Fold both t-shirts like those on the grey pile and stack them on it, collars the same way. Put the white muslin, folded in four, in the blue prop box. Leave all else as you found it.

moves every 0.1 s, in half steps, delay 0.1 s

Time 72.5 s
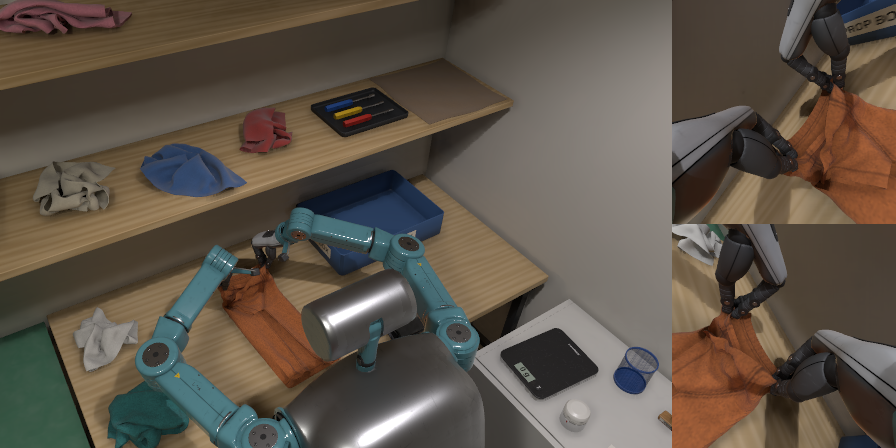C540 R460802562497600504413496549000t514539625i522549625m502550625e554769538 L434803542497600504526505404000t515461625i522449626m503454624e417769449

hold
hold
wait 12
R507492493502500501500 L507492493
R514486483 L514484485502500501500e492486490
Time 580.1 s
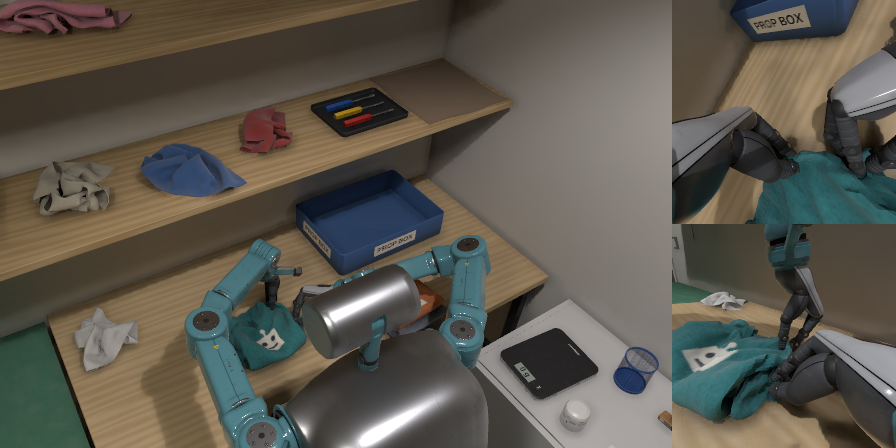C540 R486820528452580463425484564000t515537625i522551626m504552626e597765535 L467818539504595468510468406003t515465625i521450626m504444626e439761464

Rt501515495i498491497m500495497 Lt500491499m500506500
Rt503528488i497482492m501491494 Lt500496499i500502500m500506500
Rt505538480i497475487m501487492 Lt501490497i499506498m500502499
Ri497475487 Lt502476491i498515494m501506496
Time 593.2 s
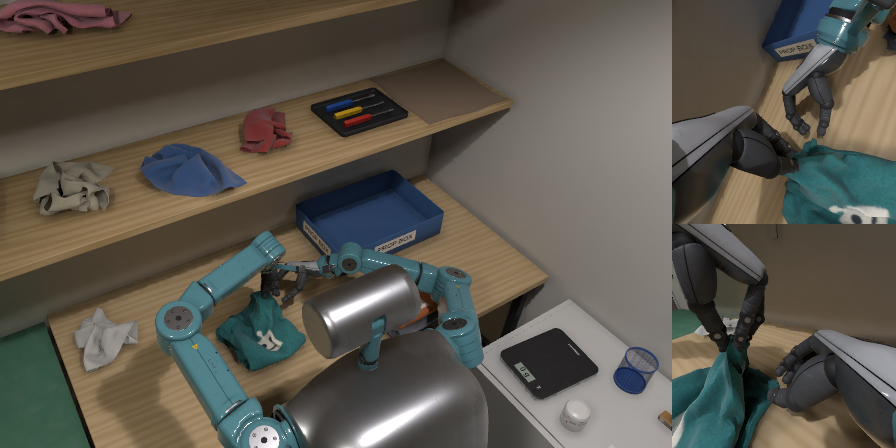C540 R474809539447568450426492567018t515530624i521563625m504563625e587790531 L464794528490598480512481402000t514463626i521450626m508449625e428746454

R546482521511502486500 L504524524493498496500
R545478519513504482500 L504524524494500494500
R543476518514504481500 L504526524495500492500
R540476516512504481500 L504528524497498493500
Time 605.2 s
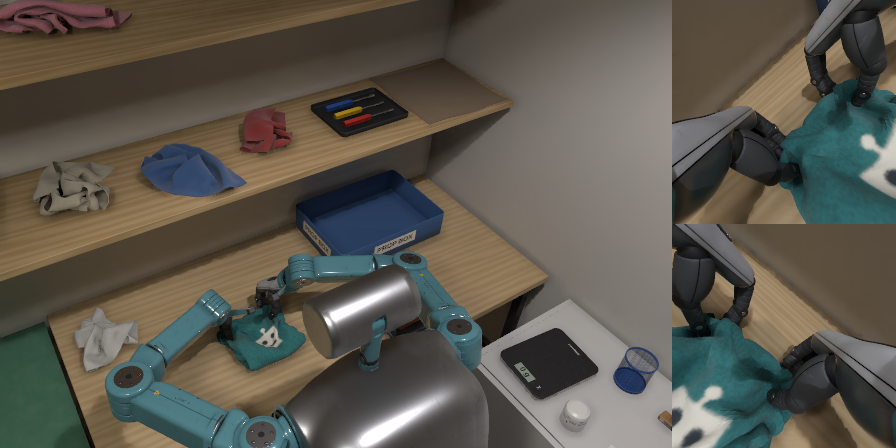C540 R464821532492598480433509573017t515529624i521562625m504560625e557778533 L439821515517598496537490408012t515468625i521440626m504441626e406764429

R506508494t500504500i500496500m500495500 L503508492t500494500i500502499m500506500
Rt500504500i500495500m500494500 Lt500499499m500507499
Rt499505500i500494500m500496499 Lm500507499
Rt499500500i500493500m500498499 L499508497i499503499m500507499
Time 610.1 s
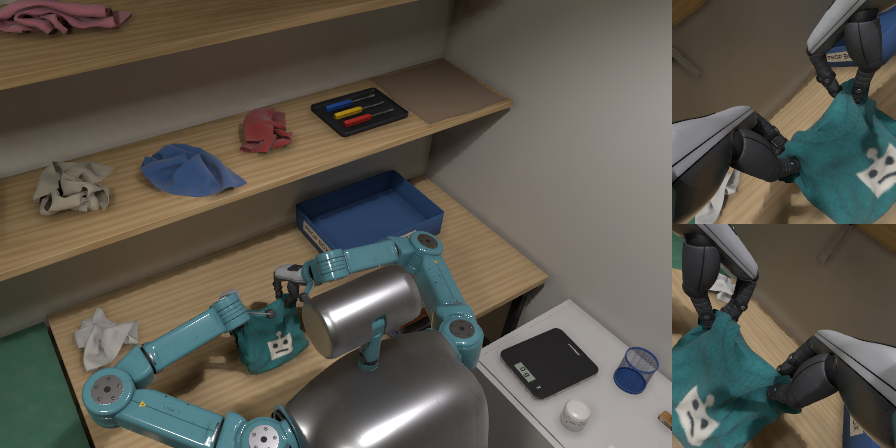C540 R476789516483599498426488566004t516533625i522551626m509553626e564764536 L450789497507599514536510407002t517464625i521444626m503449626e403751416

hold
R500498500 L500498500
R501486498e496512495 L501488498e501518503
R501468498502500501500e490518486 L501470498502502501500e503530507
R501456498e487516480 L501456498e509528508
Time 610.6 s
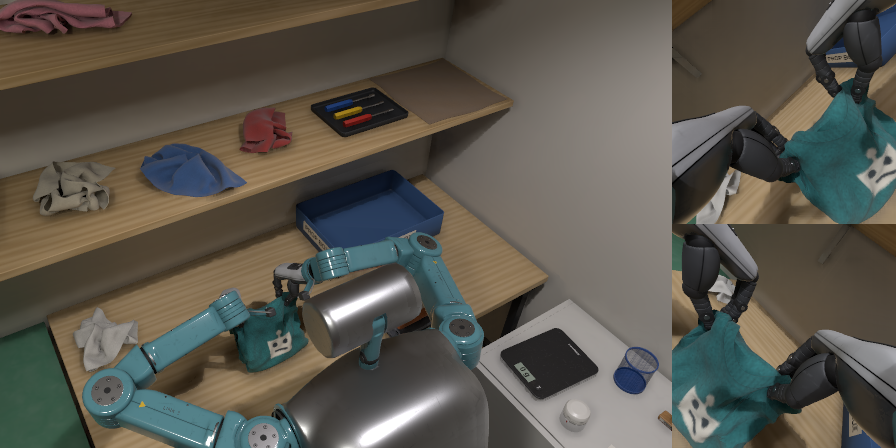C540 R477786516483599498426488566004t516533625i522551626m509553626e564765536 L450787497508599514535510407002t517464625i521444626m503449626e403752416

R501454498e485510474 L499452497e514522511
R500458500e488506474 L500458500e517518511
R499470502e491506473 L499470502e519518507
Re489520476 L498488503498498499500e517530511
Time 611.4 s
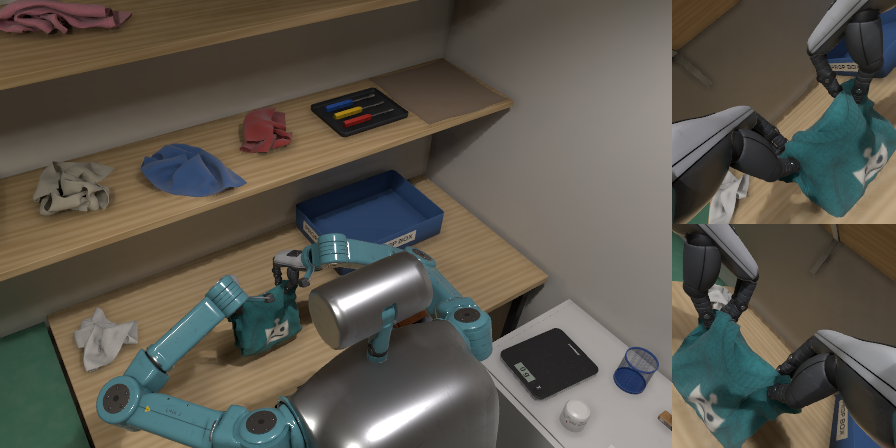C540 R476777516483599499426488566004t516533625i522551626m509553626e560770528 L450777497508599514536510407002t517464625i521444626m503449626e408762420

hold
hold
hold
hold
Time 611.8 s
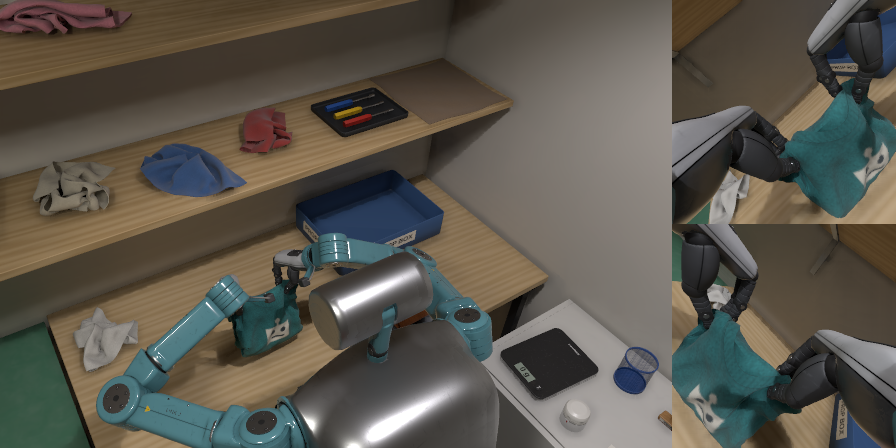C540 R476776516483599499426488566004t516533625i522551626m509553626e560770528 L450776497508599514536510407002t517464625i521444626m503449626e408761420

hold
hold
hold
R501492498e494504494 L500494500
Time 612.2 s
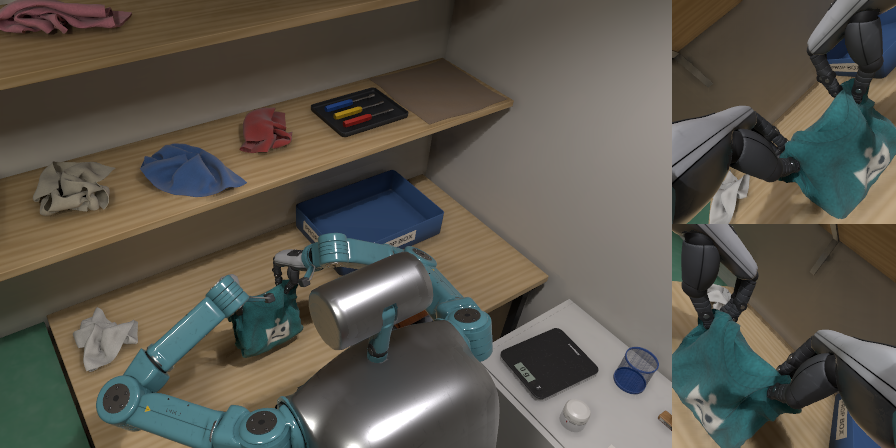C540 R477776516483599499426488566004t516533625i522551626m509553626e560770528 L450776497508599514536510407002t517464625i521444626m503449626e408761420

R501478498e490500486 L501480498502500501500e510500504
R501462498e491486480 L502462497e516496505
R501450498e492474479 L502450497e518484504
R501446498e492468479 L500446500e518474504
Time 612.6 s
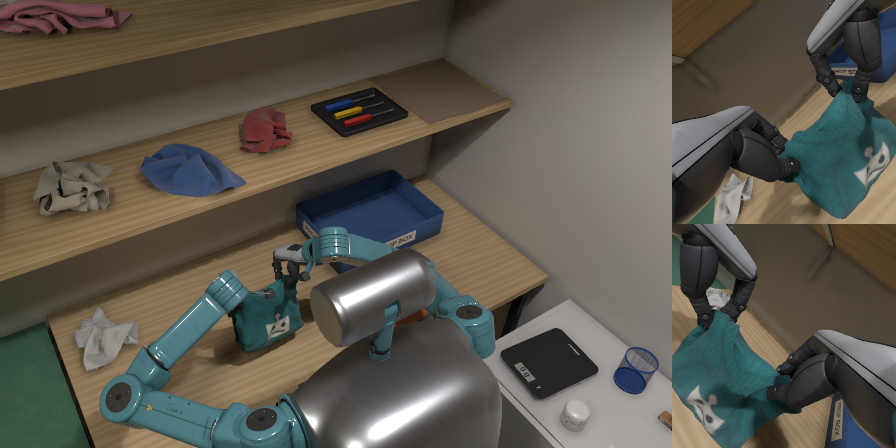C540 R477770516483598499426488566004t516533625i522551626m509553626e558769526 L450770497507599515535511407002t517464625i521444626m503449626e409761420

R500452500e497466482 L500452500e516472501
R500458500e499466483 L500458500e514472500
R500460500e499470483 L498462499e515472498
R499464502e497472482 L499462502e515474498
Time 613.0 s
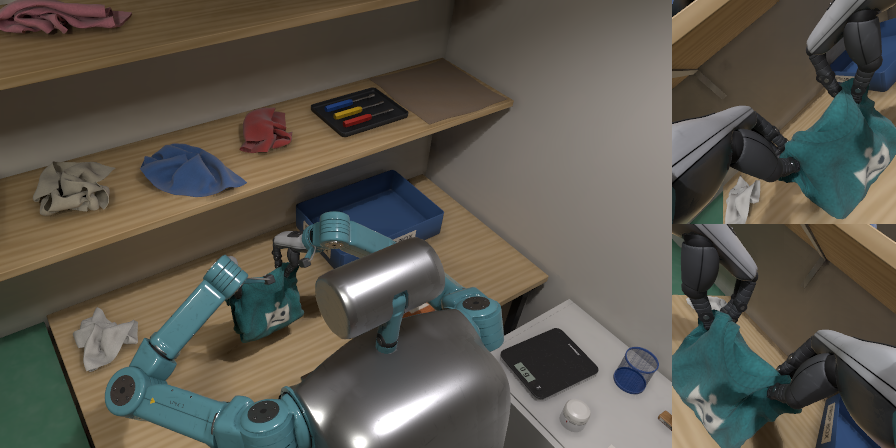C540 R477760516483599499426488566004t516533625i522551626m509553626e557761521 L451760497507599515535511407002t517464625i521444626m503449626e413755421

R499470502e500476481 L499470502e515480498
R499484502e500490481 L499484502e515492498
Re499502487 L499496502e512504500
hold
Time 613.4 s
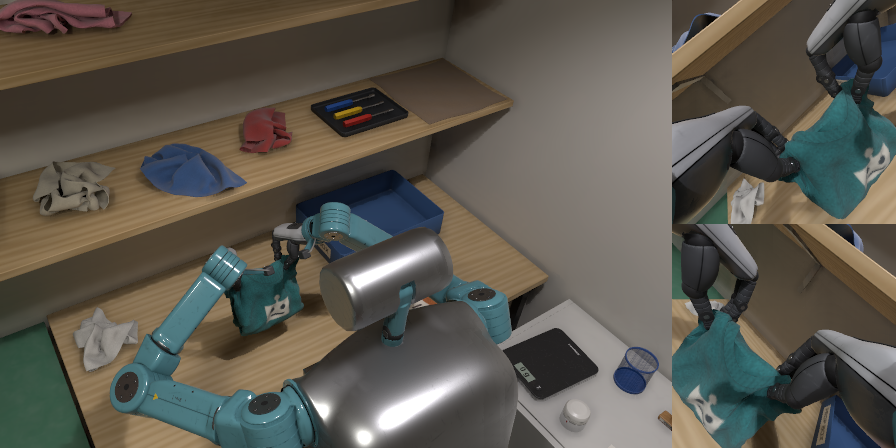C540 R477755516483599498426488566004t516533625i522551626m509553626e557757517 L450755497507599515535511407002t517464625i521444626m503449626e416751420

hold
hold
hold
hold
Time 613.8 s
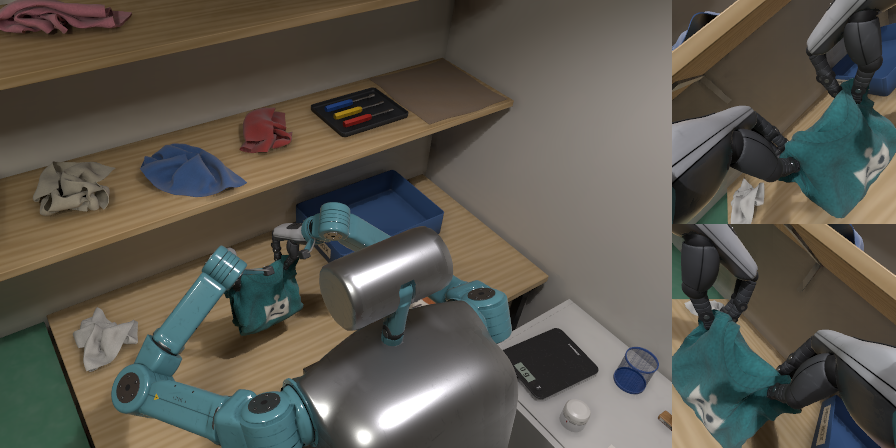C540 R476755516483599499426488566004t516533625i522551626m509553626e556757517 L450755497507599515535511407002t517464625i521444626m503449626e417752420

hold
hold
hold
L498500499498500499500
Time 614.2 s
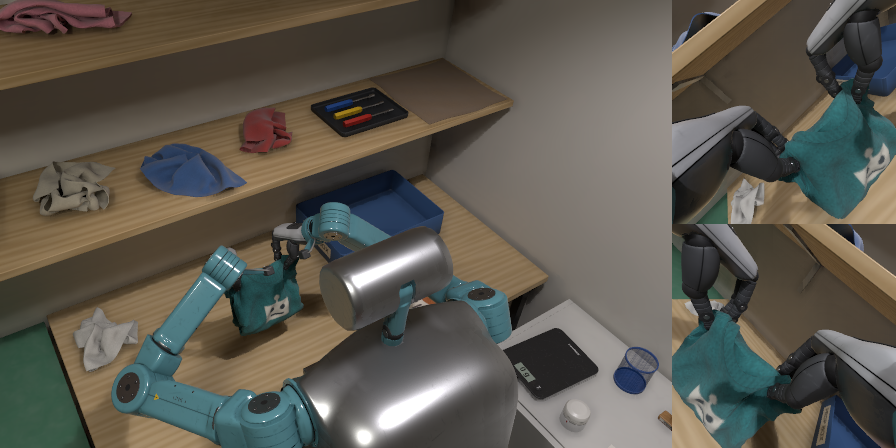C540 R476755516483599499426488566004t516533625i522551626m509553626e556757517 L450755497507599515535511407002t517464625i521444626m503449626e417752420

hold
B498496495
B492486484
B484474468
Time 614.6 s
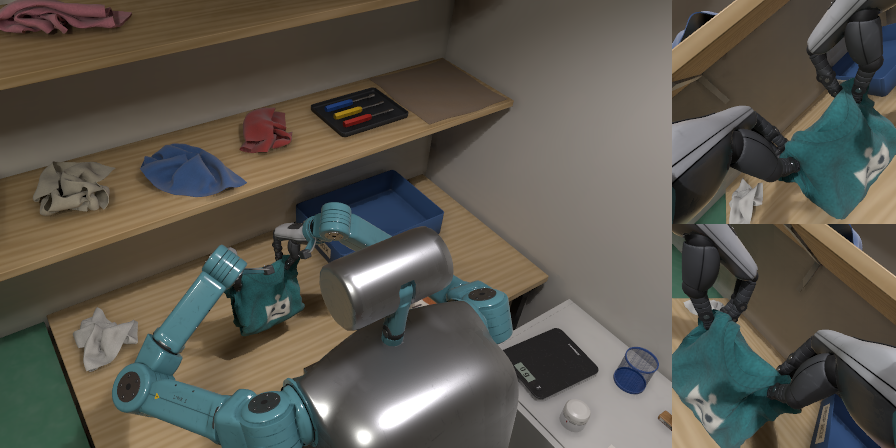C540 R478755517483599499427488567004t516533625i522551626m509553626e558757517 L452755498508599514534510407002t517464625i521444626m503449626e418752421

B476463455
B471456446
B469453443
B471454444
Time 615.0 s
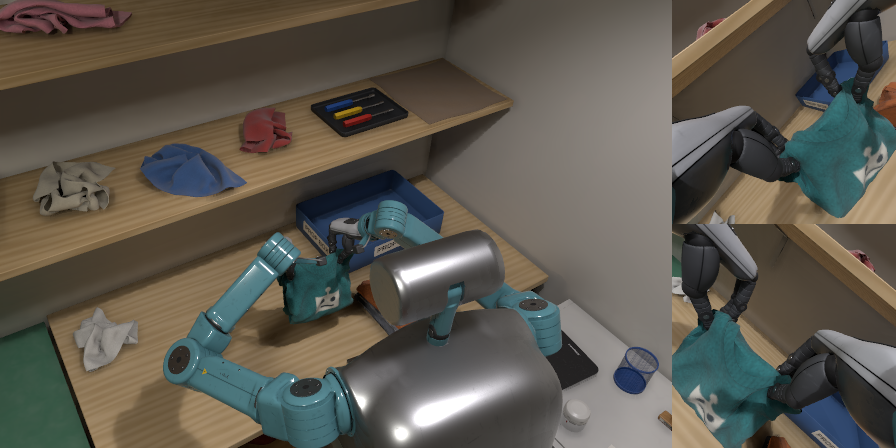C540 R515755524483599501437488577004t516533625i522551626m509553626e589757513 L486755509510599512521510403002t517464625i521444626m503450626e438752436

B474460451
B480469461
L494500498t500479492i499514494m501508496 B488481475
Ri496474487 Lt500476490i499516493m502509495 B496493491
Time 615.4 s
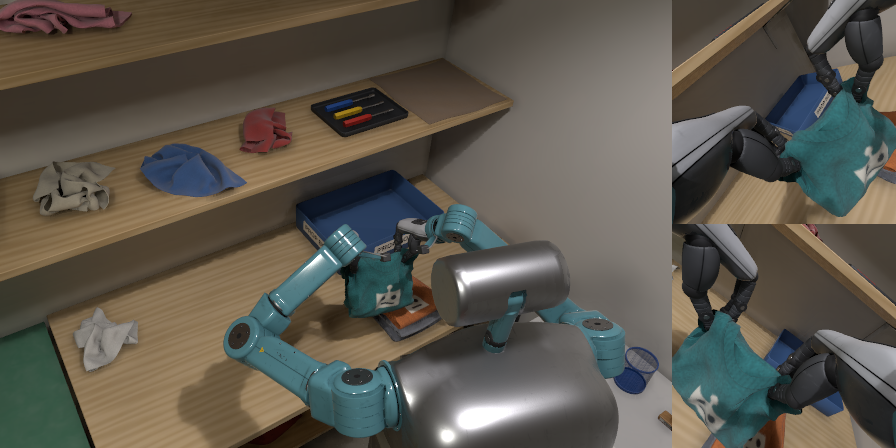C540 R552755525483598504449488585004t515533625i522551626m509554626e626757504 L521755515511599511507510401002t517464625i520444626m503450626e465751450

Lt501472488i499518492m502510495
Lt501469486i500520491m501511494
Lt500477491i502516494m500508496
Lt500481494i503512496m501506497
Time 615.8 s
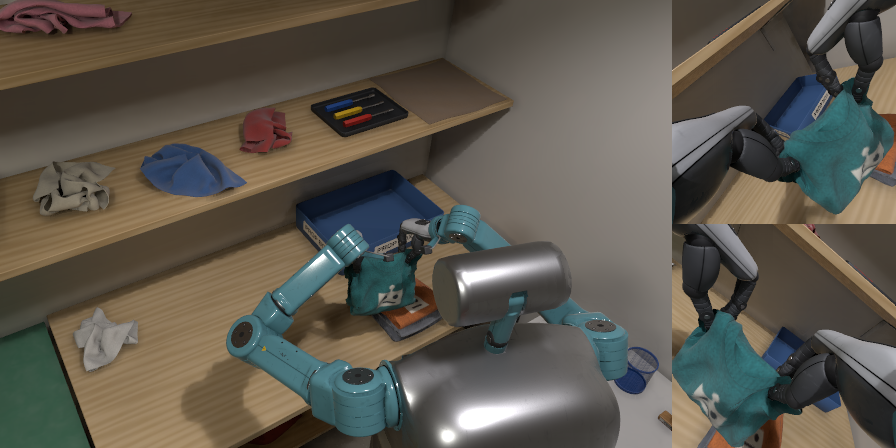C540 R552755525483599504449488585004t515533625i522551626m509553626e629757502 L521755515512599511506510401001t517463625i518445626m503451626e467751452

Lt500481493i501513495m502506497
hold
hold
hold
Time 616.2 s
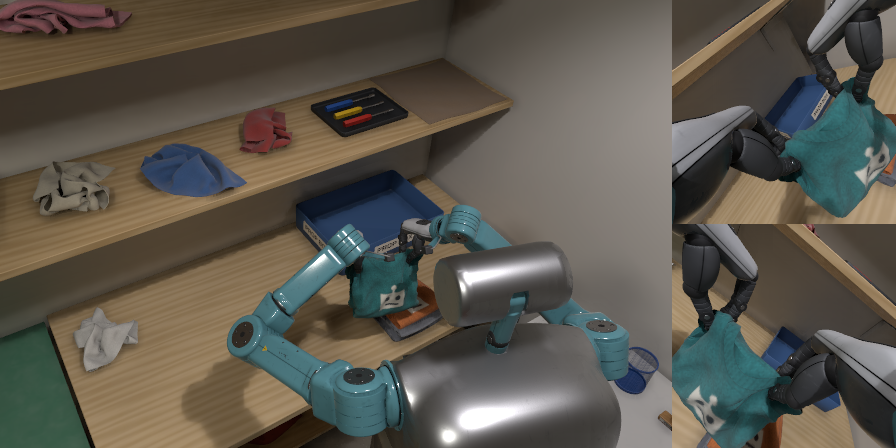C540 R552755525483599504449488585004t515533625i522551626m509553626e629757502 L522755515512599511506510401001t518464625i521444626m504450626e467751452

hold
hold
hold
hold
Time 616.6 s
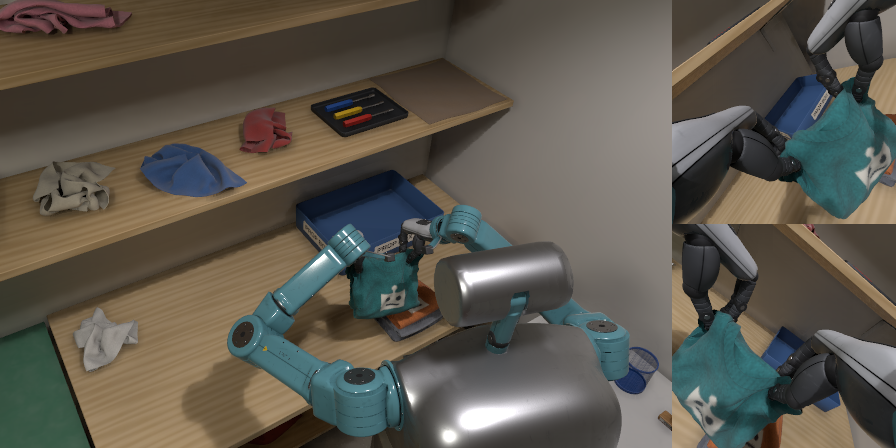C540 R553755525483599504449488585004t515533625i522551626m509553626e629757502 L522755515511599511506510401001t518464625i521444626m504450626e467751452

hold
hold
hold
hold
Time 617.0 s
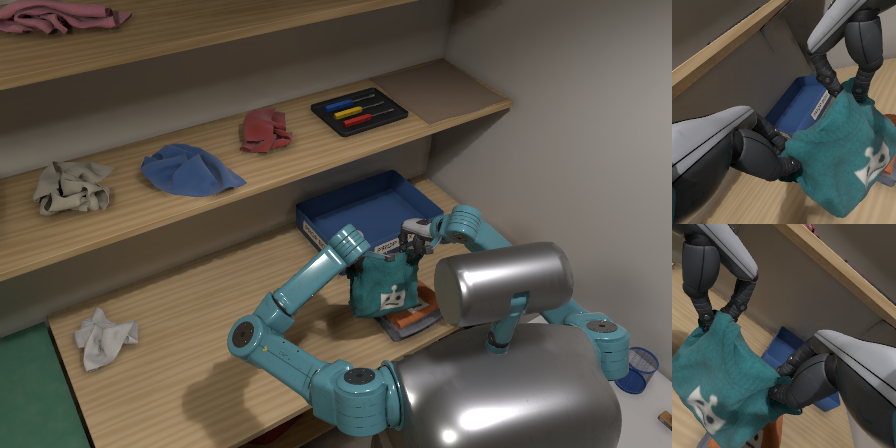C540 R553755525483599504449488585004t515533625i522551626m509553626e629757502 L522755515511599511506510401001t518464625i521444626m504450626e467751452

hold
hold
R503500503 L504500501
R517500513500496500500 L519500505500496500500
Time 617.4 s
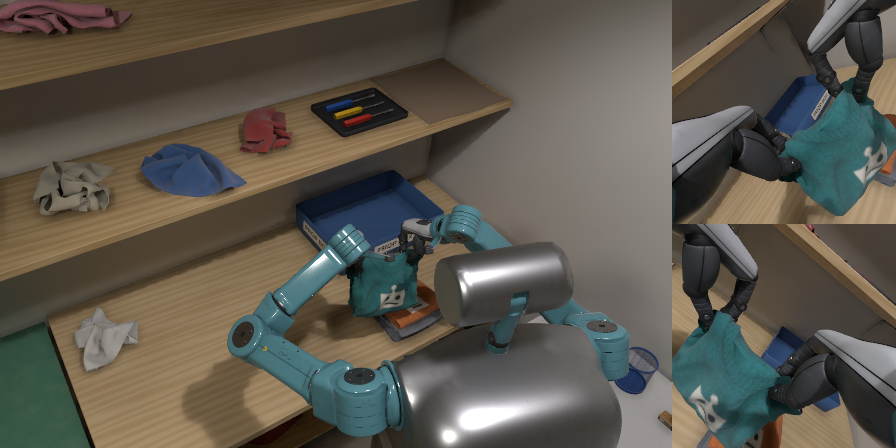C540 R553755525483599504449488585004t515533625i522551626m509553626e629757502 L522755515511599511506510401001t518464625i521444626m504450626e467751452

R533500525500492500500 L539500510500492500500
R545500533500490500500 L554500514500490500500
R547500533500488500500 L558500515499488502500
R548500531500486500500 L557500513499488502500e543480540
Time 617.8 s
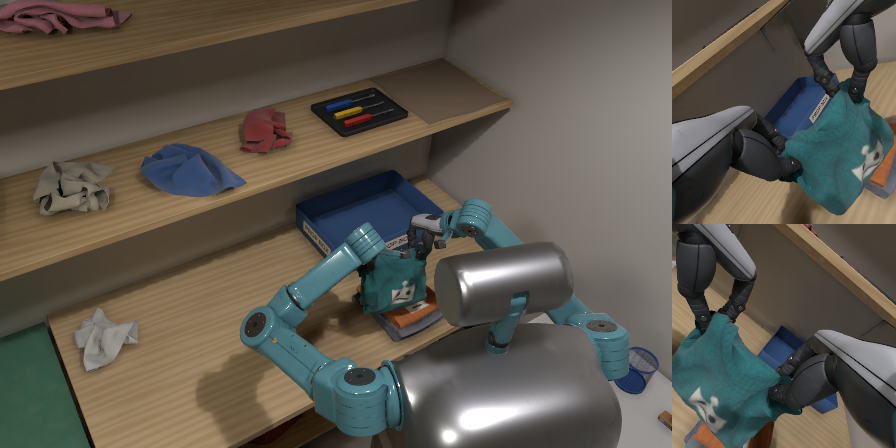C540 R560755531483599503444488582004t515533625i522550626m509553626e635758502 L531755517511599511512510401001t518464625i521444626m504450626e473751457

R548500529500486500500 L557500511500488500500e536466536
R545502526500486500500 L553500512500486500500t499479492i499514494m501508496e533464532
R541502523500486500500 L549502511500486500500t500475490i499516493m501509495e534464530
R536502520501486498500 L542502507500486500500t500472488i499519492m500510494e531466525
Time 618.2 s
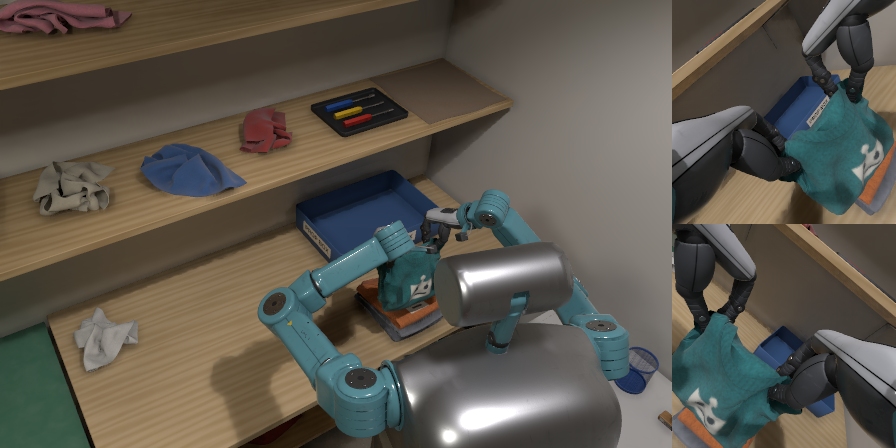C540 R569755537483599501436488576004t515532625i522551626m509553626e645758502 L542755520509599512522510403001t518464625i520444626m505450626e482745465

R529504516501486498500 L534502505500486500500t500475490i500516493m500509495e528468520
R522502510500486500500 L526502503502486501500t500481493i502513495m501507496e524472517
R517504507500486500500 L521504499502486501500e521480514
R512512503500490500500 L513510497500490500500e513490507
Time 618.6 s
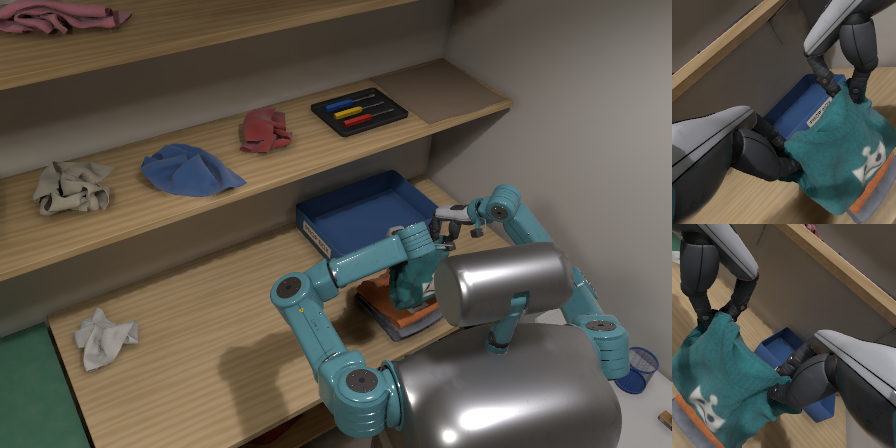C540 R575756539484599500428488569004t516532625i522551626m509553626e650758501 L549756521507599514532511406001t518464625i520444626m504450626e488738470

R509518498500494500500 L508518494e504494501
R506528493 L506528491e494494498
R505532491 L504532493e490492497
R503522495 L501522496e492494498
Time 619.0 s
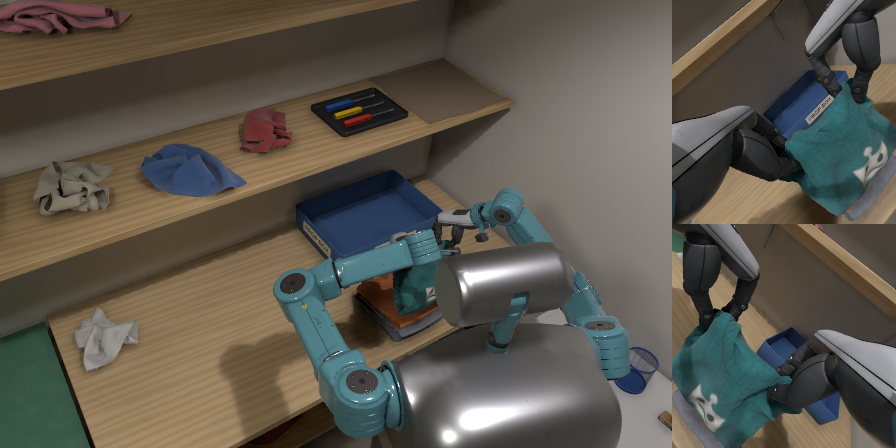C540 R577761539484599499426488566004t516532625i522551626m509553626e653760499 L551761520507599514535511407001t518464625i520444626m504450626e489737471

R501506498
hold
hold
hold
hold
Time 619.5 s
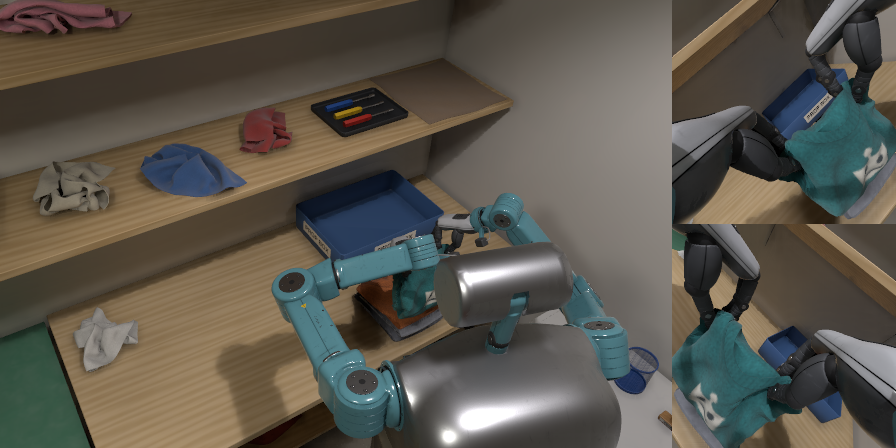C540 R577762538484599499426488566004t516532625i522551626m509553626e654762498 L551762520507599514535511407001t518464625i520444626m504450626e488736470

hold
R499508502 L499508502500498500500
R497518503 L498516501
R497522503 L497522503
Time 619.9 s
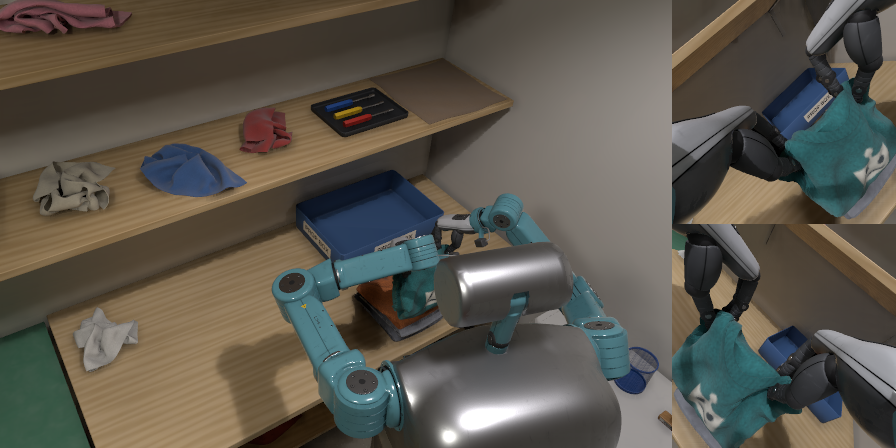C540 R577764539484599499426488566004t516532625i522551626m509553626e654763498 L551764520507599514536510407001t518464625i520444626m504450626e488736470

R497522505 L495522505
R496522507 L494522507
R494522509 L494522507498500499500
R491520510501500498500 L491520510
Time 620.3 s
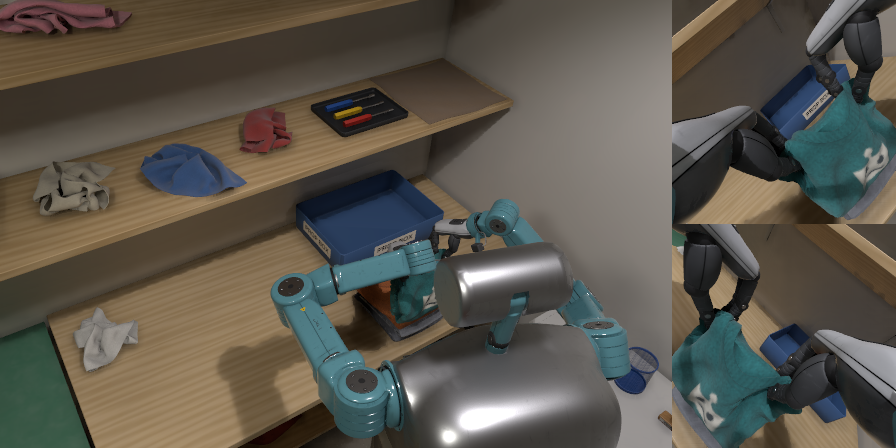C540 R576768540484599499426488566004t516532625i522551626m509553626e654765496 L550768521507599514536510407001t518464625i520444626m504450626e487739470

R490518514499500498500 L488520513498500499500
R487518517 L487518517
R487518519498500499500 L487518519497500497500
R486518521499500498500 L484518523
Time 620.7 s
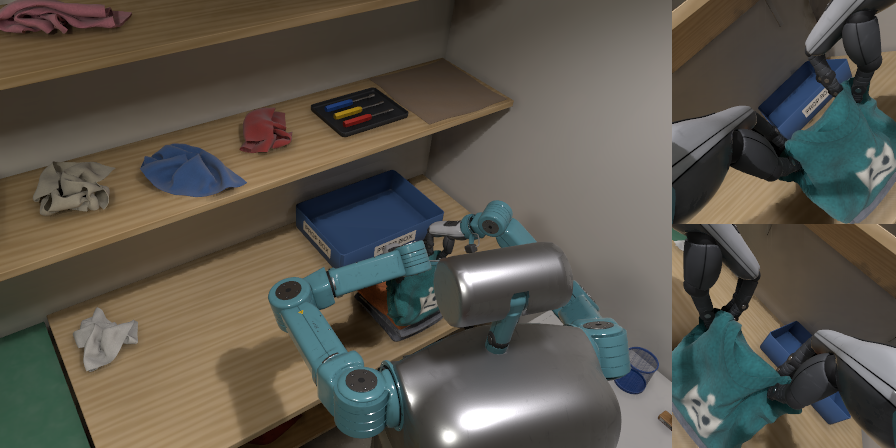C540 R574773543485599498426490566004t516532625i522551626m509553626e652766497 L548772524507599512536509407001t518464625i520444626m504450626e486741469

R484518523497500497500 L481518524499500498500
R484520523 L484520523498500499500
R486520523498500499500 L484520521497500497500
R486522521496500499500 L486522521497500497500
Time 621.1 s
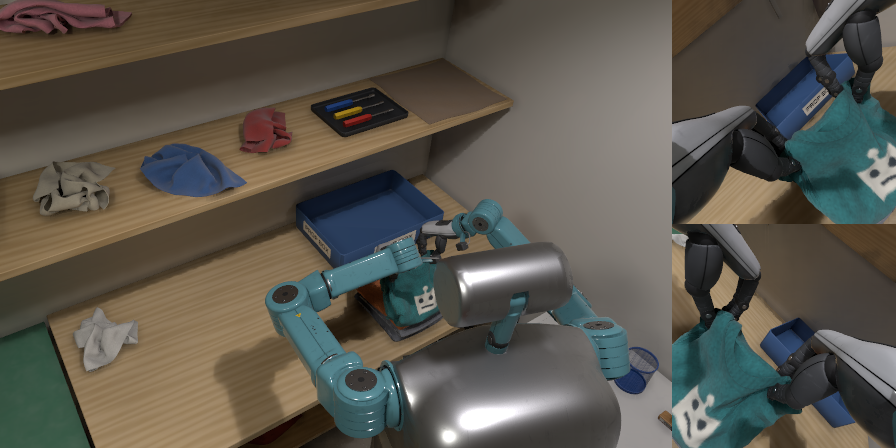C540 R570777548487599496426493566004t516532625i522551626m509553626e647765498 L544777529509599510536506407001t518464625i520444626m504450626e485743467

R484522521497500497500 L484522521497500497500
R486524521497500497500 L485524519497500497500
R487524519497500497500 L487524519497498497500e497502497
R487524519 L487524519496500499500
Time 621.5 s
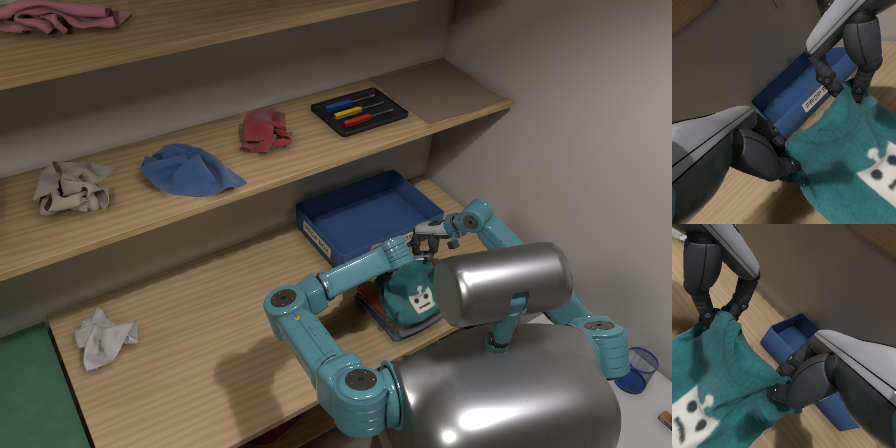C540 R567782552488599493425496567004t516532625i522550626m509553626e643765499 L541782533511599507536502407001t518464625i520444626m504450626e484745466

R487524519497500497500 L487524519496500499500t500479492i500514494m500508496
R487524517 L487526517497500497500t499480493i500513495
R487524517497498497500 L487524517497500497500m500507496
R489524518497500497500 L487524517497500497500
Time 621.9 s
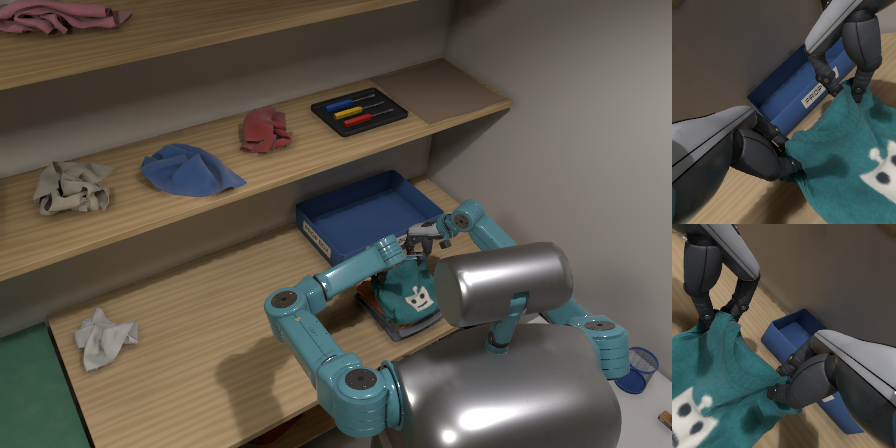C540 R564787556490599490425499567004t516532625i522550626m509553626e638764500 L538787537513599504536499407001t518464625i522445626m504450626e484746466

R487522517496500499500 L488524515497500497500
R488524515496500499500 L488524515497500497500
R490524514497500497500 L490522514497500497500
R493522513497500497500 L491522512496500499500
